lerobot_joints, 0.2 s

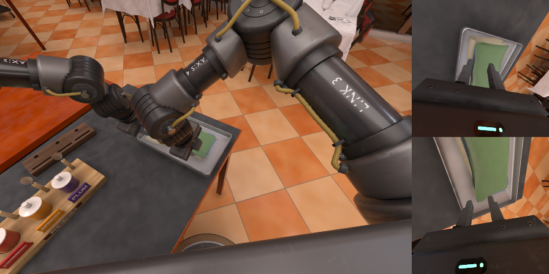R joints 109 -15 -118 106 -74 -1 150, 458 -7 90, 31 -21 -93, 78 -50 38, 34. L joints 105 28 -121 108 -47 -10 -136, 569 157 90, 31 -22 -93, 78 -50 38, 34. Torso joints 658. Base. Head -7 53. Camera 125 -9 586, 60 -7 -80, -12 -99 0
{"right_j1.pos": 108.6, "right_j2.pos": -14.8, "right_j3.pos": -117.5, "right_j4.pos": 105.6, "right_j5.pos": -74.0, "right_j6.pos": -1.4, "right_j7.pos": 150.3, "right_grip.pos": 31, "left_j1.pos": 105.0, "left_j2.pos": 28.3, "left_j3.pos": -120.8, "left_j4.pos": 108.3, "left_j5.pos": -47.3, "left_j6.pos": -9.8, "left_j7.pos": -136.0, "left_grip.pos": 31, "t1.pos": 657.9, "forward.pos": 0.0, "left.pos": 0.0, "turn_left.pos": 0.0, "pan.pos": -6.9, "tilt.pos": 52.7}

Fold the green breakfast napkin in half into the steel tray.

{"right_j1.pos": 109.2, "right_j2.pos": -12.8, "right_j3.pos": -116.7, "right_j4.pos": 107.3, "right_j5.pos": -73.7, "right_j6.pos": -1.0, "right_j7.pos": 149.9, "right_grip.pos": 36, "left_j1.pos": 105.9, "left_j2.pos": 28.1, "left_j3.pos": -120.6, "left_j4.pos": 109.3, "left_j5.pos": -48.7, "left_j6.pos": -9.0, "left_j7.pos": -134.8, "left_grip.pos": 36, "t1.pos": 658.0, "forward.pos": 0.0, "left.pos": 0.0, "turn_left.pos": 0.0, "pan.pos": -7.0, "tilt.pos": 52.7}
